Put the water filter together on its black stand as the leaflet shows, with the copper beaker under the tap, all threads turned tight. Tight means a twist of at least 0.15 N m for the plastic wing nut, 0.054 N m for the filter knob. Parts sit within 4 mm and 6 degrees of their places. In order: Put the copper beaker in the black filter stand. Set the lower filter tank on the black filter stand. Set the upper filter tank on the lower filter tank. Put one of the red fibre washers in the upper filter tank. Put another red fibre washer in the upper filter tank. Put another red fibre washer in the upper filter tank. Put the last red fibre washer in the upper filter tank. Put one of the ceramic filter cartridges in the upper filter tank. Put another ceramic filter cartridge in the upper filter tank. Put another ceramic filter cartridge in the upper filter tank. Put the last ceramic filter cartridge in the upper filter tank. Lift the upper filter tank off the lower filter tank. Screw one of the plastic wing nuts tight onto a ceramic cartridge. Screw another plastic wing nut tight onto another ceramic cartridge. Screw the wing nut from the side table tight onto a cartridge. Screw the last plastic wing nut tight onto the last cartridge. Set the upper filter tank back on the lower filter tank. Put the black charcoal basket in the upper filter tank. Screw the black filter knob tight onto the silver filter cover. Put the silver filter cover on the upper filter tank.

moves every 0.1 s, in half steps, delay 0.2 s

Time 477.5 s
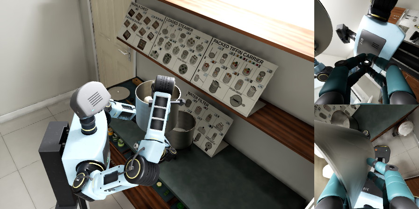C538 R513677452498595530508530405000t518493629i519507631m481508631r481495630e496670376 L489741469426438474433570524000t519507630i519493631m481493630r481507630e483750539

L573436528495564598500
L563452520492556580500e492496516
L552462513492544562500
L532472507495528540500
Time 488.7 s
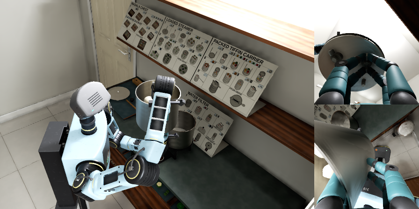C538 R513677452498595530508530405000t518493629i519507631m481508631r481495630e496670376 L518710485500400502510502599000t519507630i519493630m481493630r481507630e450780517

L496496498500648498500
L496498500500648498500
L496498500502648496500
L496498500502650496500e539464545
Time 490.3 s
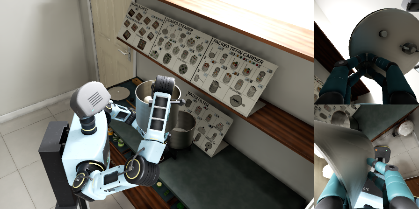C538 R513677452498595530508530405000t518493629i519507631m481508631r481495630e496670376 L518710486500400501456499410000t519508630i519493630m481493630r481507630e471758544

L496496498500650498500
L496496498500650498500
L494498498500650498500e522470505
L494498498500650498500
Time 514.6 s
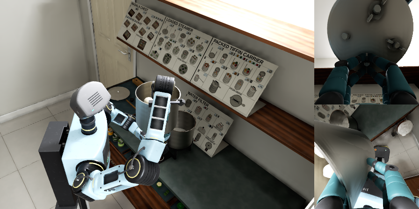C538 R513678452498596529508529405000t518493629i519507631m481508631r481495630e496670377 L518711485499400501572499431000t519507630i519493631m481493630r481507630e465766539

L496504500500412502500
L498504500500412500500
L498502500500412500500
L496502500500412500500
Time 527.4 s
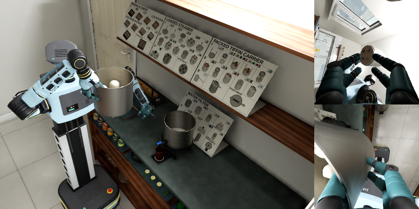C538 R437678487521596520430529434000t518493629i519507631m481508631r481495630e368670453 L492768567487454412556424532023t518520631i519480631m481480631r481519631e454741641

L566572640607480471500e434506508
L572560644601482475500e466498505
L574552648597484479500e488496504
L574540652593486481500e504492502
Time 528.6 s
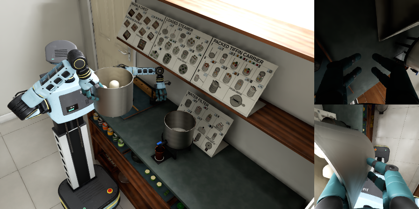C538 R437678487521596520430529434000t518493629i519507631m481508631r481495630e368671453 L523794643514590459540457419023t518520631i519480631m481480631r481519631e441740645

L468524635547472523500e530506489
L465538605537476521500e526506491
L468546575528482517500e522508491
L479546543518490511500
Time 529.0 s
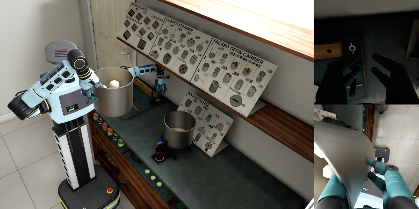C538 R437678487521596520430529434000t518493629i519507631m481508631r481495630e368670453 L520797669506599490557488419023t518520631i519480631m481480631r481519631e446742643

L487538520
hold
L496510500
L496502500500500500500
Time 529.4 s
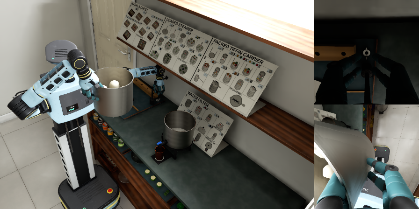C538 R437678487521596520430529434000t518493629i519507631m481508631r481495630e368670453 L517805676500600500562499422023t518520631i519480631m481480631r481519631e449744641

hold
hold
hold
hold
L496496500
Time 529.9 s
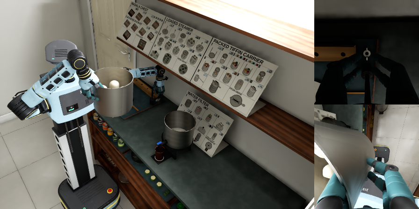C538 R437678487521596520430529434000t518493629i519507631m481508631r481495630e368670453 L517805676500600500562500422023t518520631i519480631m481480631r481519631e449744641

L496496498
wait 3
L496512500t500496500i500504500m500504500r500496500
L496528498
L496550498t500499500i500501500m500501500r500499500
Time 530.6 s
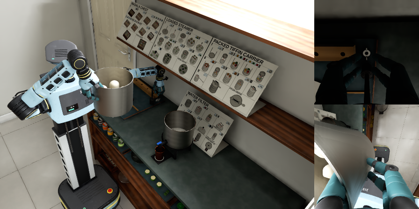C538 R437678487521596520430529434000t518493629i519507631m481508631r481495630e368670453 L517805676500600500562500422023t518520631i519480631m481480631r481519631e449744641

L496562498t500496498i500506498m500506498r500493498
L496562498t500499500i500499500m500499500r500499500
L496554498t500494498i500508497m500509497r500491497
L496540500t500490496i500515494m500515494r500485493
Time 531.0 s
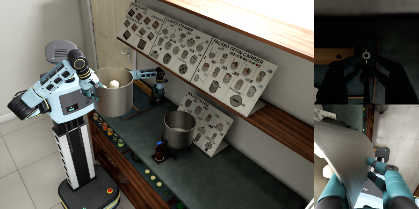C538 R437678487521596520430529434000t518493629i519507631m481508631r481495630e368670453 L517812676500600500562500422017t518516631i519483630m481484630r481516631e450746640

L496528500t500486494i500521491m500521491r500479490
Lt500505502i500495503m500494503r500507503
Lt500509504i500489505m500489505r500512505
Lt500511504i500485506m500486505r500516506
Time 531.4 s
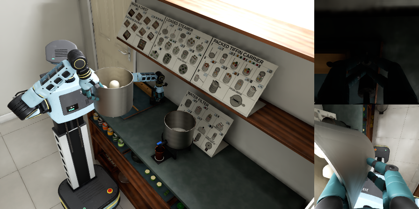C538 R437678487521596520430529434000t518493629i519507631m481508631r481495630e368670453 L517820675500600500562500422000t518507627i519494626m481494627r481505626e453747638

Lt500505502i500491503m500491503
L498498502t500501501i500498501m500498501r500503501
Lt500499500m500502500r500498500
Li500502499r500497499
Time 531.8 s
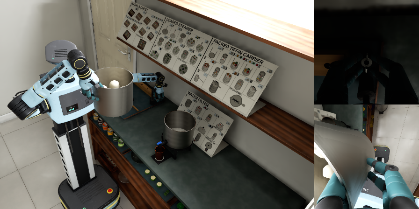C538 R438678487521596520430528434000t518493629i519507631m481508631r481495630e368670453 L517822675500600500562500422018t518517631i519483632m481482631r481518632e453748637

Lt500493499i500507499m500507499r500493499
hold
Li500505500m500506500r500495500
Lt500495500i500505500m500505500r500495500
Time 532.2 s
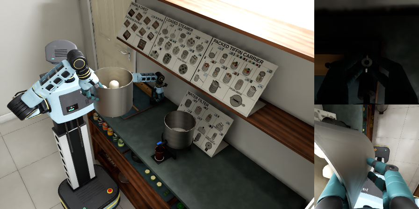C538 R437678487521596520430529434000t518493629i519507631m481508631r481495630e368670453 L517821675500600500562500422014t518515631i519485631m481485632r481516631e453748637

Lt500496500i500504500m500505500r500495500
Lt500496500i500505500m500505500r500495500
Lt500499500i500501500m500501500r500499500
Lt500494497i500511495m500510495r500490495
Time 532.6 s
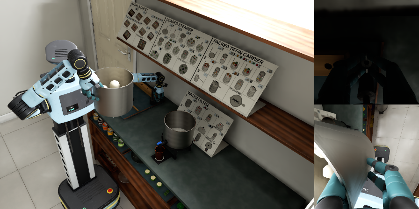C538 R437678487521596520430529434000t518493629i519507631m481508631r481495630e368670453 L517822676500600500562500422002t518508631i519490631m481491631r481510631e453748637

Lt500488494i500519490m500519490r500481490
Lt500485491i500524486m500524486r500477486
Lr500478487
Lt500486493m500522487
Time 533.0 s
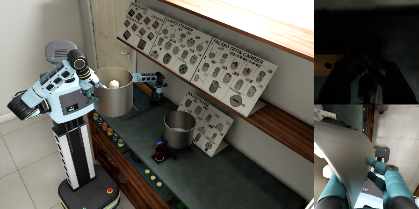C538 R437678487521596520430529434000t518493629i519507631m481508631r481495630e368670453 L517822675500600500562500422000t518507631i519492631m481493631r481508631e453748637

Lr500479488
hold
hold
L496488500
L496474500
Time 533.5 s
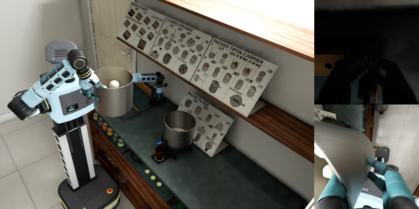C538 R437678487521596520430529434000t518493629i519507631m481508631r481495630e368670453 L517822675500600500562500422000t518507630i519492631m481493631r481507630e453748637

L496456496e490496510
L498440488498500502500e490492510
L501428464492500508500
L506426436486502514500
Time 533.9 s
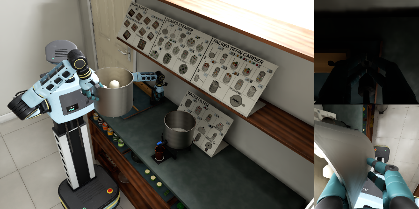C538 R437678487521596520430529434000t518493629i519507631m481508631r481495630e368670453 L517818675500600500562500422000t518507630i519492631m481493631r481507630e451747638

L511434398479502519500
L514444368473502525500
L512454346469502531500
L509462336469502535500e552482487
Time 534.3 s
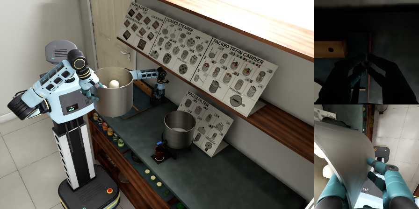C538 R437678487521596520430529434000t518493629i519507631m481508631r481495630e368670453 L518807666494600494562499421000t518507630i519492631m481493631r481507630e451745640

L499468338471502537500e552472491
L486474342475500539500e550464495
L470480343479496545500e548466491
L456484343485492552500e550468487
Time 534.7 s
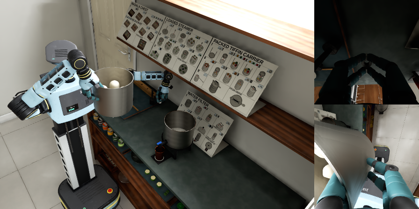C538 R437678487521596520430529434000t518493629i519507631m481508631r481495630e368670453 L521800639476595479561497421000t518507630i519492631m481493631r481507630e458743638

L436488346492488560500e552468483
L418490352502482570500e555464480
L404488363512478576500e553464477
L398482375522472583500e557462472
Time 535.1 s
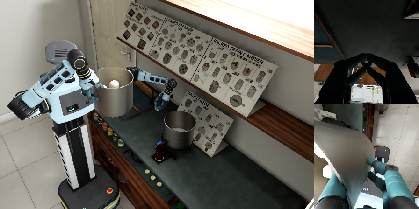C538 R437678487521596520430529434000t518493629i519507631m481508631r481495630e368671453 L514797613452582470563508423000t518507630i519492631m481493631r481507630e465738637

L395468383536466587500e553466469
L399456391547462591500e557456464
L409444401561458594500e549460465
L420436416571454596500e533472475
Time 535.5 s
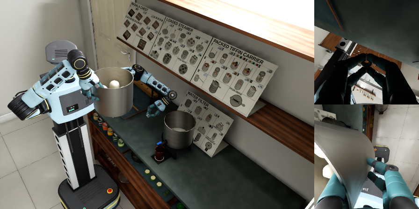C538 R437678487521596520430529434000t518493629i519507631m481508631r481495630e368670453 L498795590424557469561545435000t518507630i519492631m481493631r481507630e474732633

L434430428581456596500
L444428436583458598500
L452430437583468598500
L456432433579476600500
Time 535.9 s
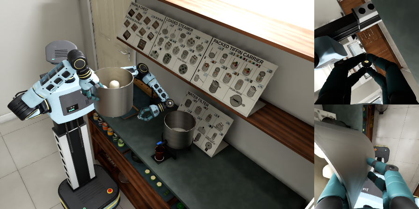C538 R437678487521596520430529434000t518493629i519507631m481508631r481495630e368670453 L484784574410523463534591474000t518507630i519492631m481493631r481507630e481726628

L454432419577490606500
L447430404573504612500
L437428388569520616500
L427428376563536616500
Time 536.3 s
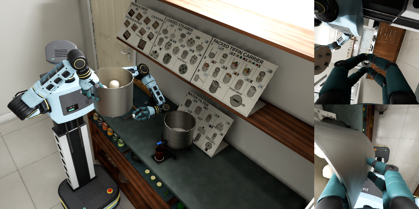C538 R437678487521596520430529434000t518493629i519507631m481508631r481495630e368670453 L476772562412491453478595522000t518507630i519492631m481493631r481507630e481728627

L420426374555550610500
L413424377545560601500
L407416387535570597500
L403408397527580597500
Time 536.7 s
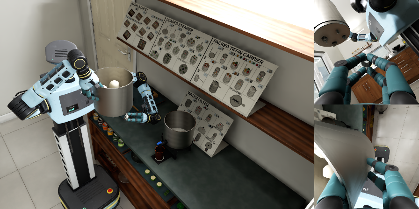C538 R437678487521596520430529434000t518493629i519507631m481508631r481495630e368670453 L466760542424452456436549559000t518507630i519492631m481493631r481507630e477744623

L404396415517588597500
L412388433507592596500
L427386454497590592500e477560403
L443392470492582586500e495538404
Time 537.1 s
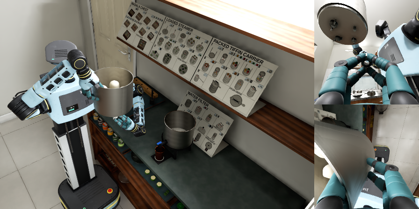C538 R437678487521596520430528434000t518493629i519507631m481508631r481495630e368670453 L451744525446420476455503589000t518507630i519492631m481493631r481507630e473761610

L462408483490564570500e500522420
L476426491493546552500t500487493m500523486e500512440
L488448498495528530500e505502462
L492466500498514516500e511496478
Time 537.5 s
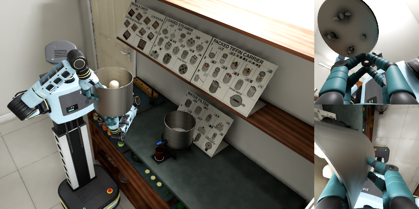C538 R437678487521596520430529434000t518493629i519507631m481508631r481495630e368670453 L442725519486401497503497600000t518507630i519492631m481493631r481507630e470770594

L496482502e510494488
hold
hold
hold
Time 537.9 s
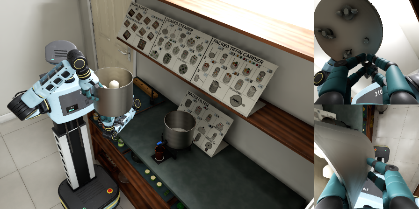C538 R437678487521596520430529434000t518493629i519507631m481508631r481495630e368670453 L442718518500400500516500599000t518507630i519492631m481493631r481507630e470770589

hold
hold
hold
L496500504
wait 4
Le524484487
Le547466473
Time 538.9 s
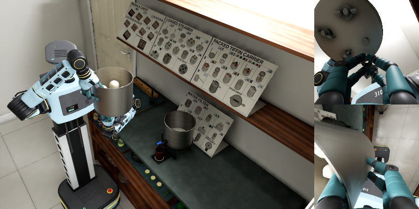C538 R437678487521596520430529434000t518493629i519507631m481508631r481495630e368670453 L442718519500400500516500599000t518507630i519492631m481493631r481507630e471769589

L496498502e563450462
Le563444456
Le559442454
Le553440449
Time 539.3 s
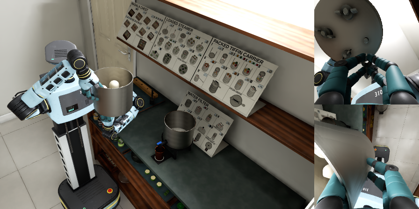C538 R437678487521596520430529434000t518493629i519507631m481508631r481495630e368670453 L441718519500400500516500599000t518507630i519492631m481493631r481507630e476765586

Le545440451
L496498502500500498500
hold
hold
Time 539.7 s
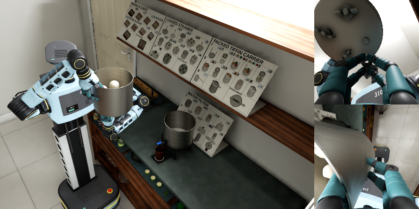C538 R437678487521596520430529434000t518493629i519507631m481508631r481495630e368670453 L441718519500400500516500599000t518507630i519492631m481493631r481507630e486755578

hold
Rt501526482m500460467 L502498500
L512496498
L526492495500500502500
L538488493
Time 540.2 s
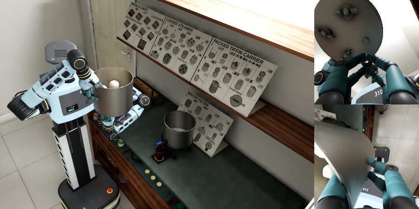C538 R437678487521596520430529434000t518493629i519507631m481508631r481495630e368670453 L442718519500400500516500599000t518507630i519492631m481493631r481507630e487753576

L544486493502500504500t500488494i500523486e516478506
L544486493
L534484495
L522482497
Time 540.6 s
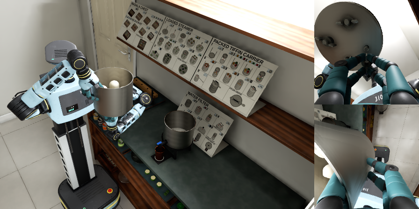C538 R437678487521596520430529434000t519493629i519507631m481508631r481495630e368670453 L448717517501400500516500599000t518507630i519492631m481493631r481507630e489750578

L510482498
L502486500
L496488502
hold
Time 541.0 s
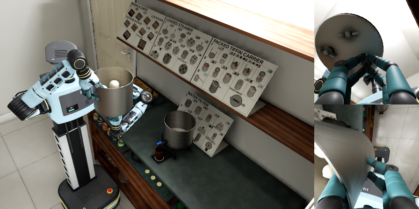C538 R437678487521596520430529434000t519493629i519507631m481508630r481495630e368670453 L453714516502400499516499599000t518507630i519493630m481493631r481507630e491748579

L496494502
hold
hold
hold
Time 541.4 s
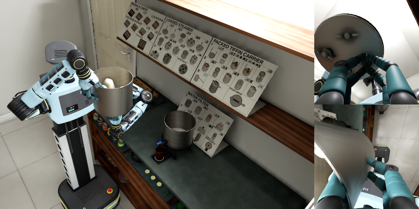C538 R437678487521596520431529434000t519493629i519507631m481508631r481495630e368670453 L453713516502400499516499599000t518507630i519493630m481493631r481507630e491747579

L494500502
L494504502
L488510504
L482516505
L470518507
L460516509
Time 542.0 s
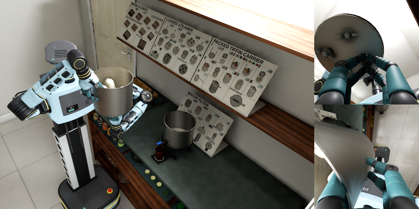C538 R437678487521596520431529434000t519493629i519507631m481508631r481495630e368670453 L453714516502400499516499599000t518507630i519493630m481493631r481507630e491748579

L450514511
L448512513
L456510511
L466508509
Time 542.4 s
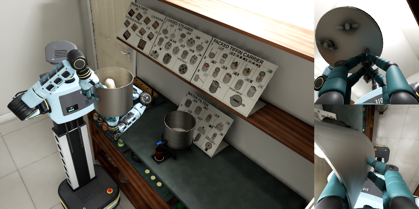C538 R437678487521596520430529434000t519493629i519507631m481508631r481495630e368670453 L448717517502400499516499599000t518507630i519493630m481493631r481507630e489750577

hold
hold
hold
hold
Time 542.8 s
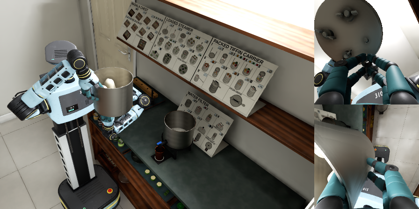C538 R437678487521596520431529434000t519493629i519507631m481508631r481495630e368670453 L442719519502400499516499599000t518507630i519493630m481493631r481507630e487753576

L504498498500484500500
L514498494500468500500
L526498489500450500500
L534496487500440500500
L536496485500434500500
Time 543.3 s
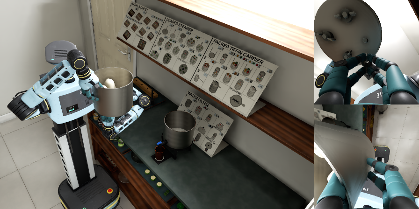C538 R437678487521596520431529434000t519493629i519507631m481508631r481495630e368670453 L443719518502400499509499600000t518507630i519493630m481493631r481507630e487753576

L536496485500432500500e500500506
L536498485500430500500e500500504
L536498485500432500500
L536496487500434500500
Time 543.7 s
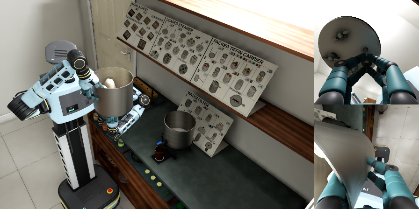C538 R437678487521596520430529434000t519493629i519507631m481508631r481495630e368670453 L449718515502400500473500596000t518507630i519493630m481493631r481507630e487754578

L532496487500438500500
L526492491500448500500
L518488493500462502500
L510482496500478502500
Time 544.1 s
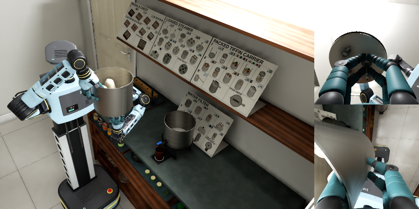C538 R437678487521596520430529434000t519493629i519507631m481508631r481495630e368670453 L456718513501400501438500578000t518507630i519493630m481493631r481507630e487754579

L502478500
L498476502
L494474502
L496478502i500522487m500523485
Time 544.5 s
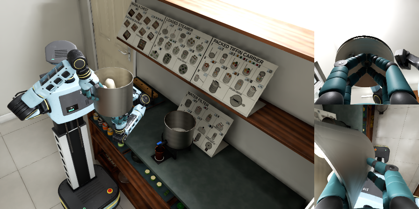C538 R437678487521596520430529434000t519493629i519507631m481508631r481495630e368670453 L459716512502400501425499566000t518507630i519493630m481493631r481507630e487754580

L496480502
hold
hold
hold
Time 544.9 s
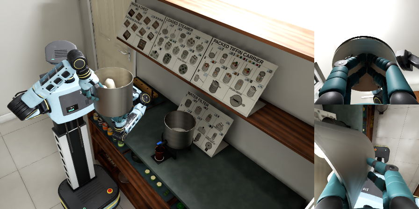C538 R437678487521596520431529434000t519493629i519507631m481508631r481495630e368670453 L459712512502400501425499566000t518507630i519493630m481493630r481508630e487753580

hold
L494498504
L492496504
L492496506
Rt499525482i501459465m501460467r501538465 L492498506
L492498506
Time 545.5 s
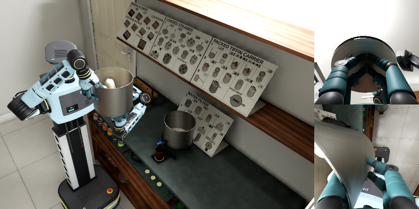C538 R437678487521596520431529434000t519493629i519507631m481508631r481495630e368670453 L459711512502400501425499566000t518507630i519493630m481493630r481508630e488753580

L492498506
L492498506
L492500506
L492500506
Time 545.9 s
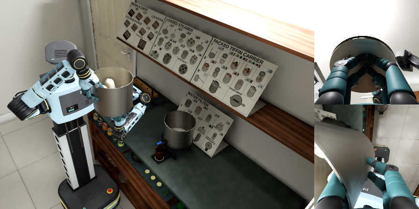C538 R437678487521596520431529434000t518493629i519507631m481508631r481495630e368670453 L458711512502400501425499566000t518507630i519493630m481493630r481508630e488753580

L492498506
L492498506
L492498506
hold
